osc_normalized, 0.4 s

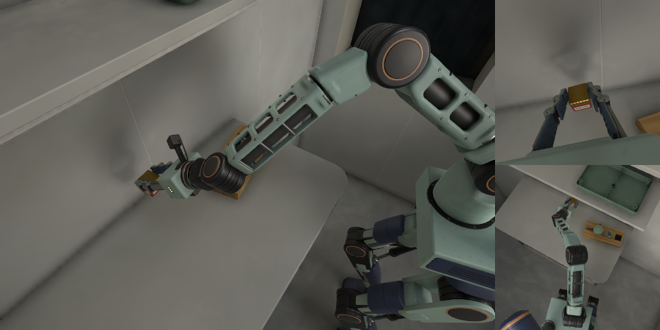R 784 200 171, 84 -12 -53, -16 -99 -2, 46. Camera 378 553 748, 24 -62 -75, -94 -35 -1

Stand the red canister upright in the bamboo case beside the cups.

[-0.204, -0.515, 0.132, 0.001, -0.003, 0.043, 0.50]
